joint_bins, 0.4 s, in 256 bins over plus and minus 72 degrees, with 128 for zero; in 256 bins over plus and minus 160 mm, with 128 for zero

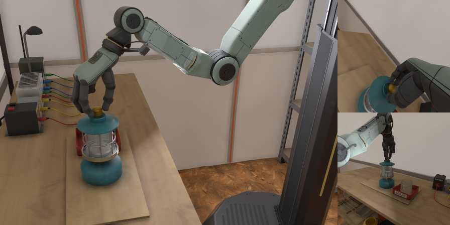R joints -23 29 97 9 -90 -13, 650 300 242, 0 -1 -100, 78 63 0, 32, tips 19 31 148, 31 81 150, 8 81 149, -13 49 78. Torso joints 655. Base. Camera 407 1183 698, 4 -89 -46, -100 -6 2

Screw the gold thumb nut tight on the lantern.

137 141 105 164 115 68 69 128 129 128 128 128 128 128 128 128 128 127 129 128 128 128 128
